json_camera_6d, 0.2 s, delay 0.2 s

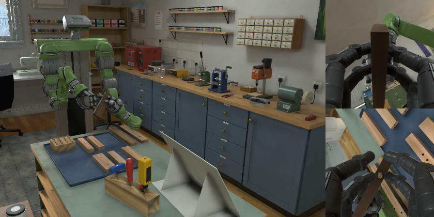R -425 -14 1757, 62 79 -6, -73 60 32, 12, tips 19 -14 146, 18 14 146, -18 14 146, -18 -14 146. L -356 -52 1846, -68 -59 -43, -67 27 70, 12, tips 19 13 145, 18 -15 145, -18 -15 145, -18 14 145. Base. Camera 747, 2 -96 -28
{"right": {"position": [-0.425, -0.014, 1.757], "rotation": [-0.284, 0.152, -0.947, -0.735, 0.600, 0.316], "gripper": 0.012, "thumb": [0.019, -0.014, 0.146], "index": [0.018, 0.014, 0.146], "middle": [-0.018, 0.014, 0.146], "ring": [-0.018, -0.014, 0.146]}, "left": {"position": [-0.356, -0.052, 1.846], "rotation": [0.298, -0.760, 0.578, -0.666, 0.268, 0.696], "gripper": 0.012, "thumb": [0.019, 0.013, 0.145], "index": [0.018, -0.015, 0.145], "middle": [-0.018, -0.015, 0.145], "ring": [-0.018, 0.014, 0.145]}, "base": [0.000, 0.000, 0.000]}

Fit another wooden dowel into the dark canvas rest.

{"right": {"position": [-0.430, -0.017, 1.754], "rotation": [-0.284, 0.151, -0.947, -0.734, 0.601, 0.316], "gripper": 0.015, "thumb": [0.019, -0.016, 0.146], "index": [0.018, 0.016, 0.146], "middle": [-0.018, 0.016, 0.147], "ring": [-0.018, -0.017, 0.147]}, "left": {"position": [-0.356, -0.052, 1.846], "rotation": [0.299, -0.758, 0.579, -0.666, 0.269, 0.696], "gripper": 0.000, "thumb": [0.019, -0.028, 0.116], "index": [0.019, 0.040, 0.088], "middle": [-0.017, 0.041, 0.087], "ring": [-0.017, -0.041, 0.094]}, "base": [0.000, 0.000, 0.000]}
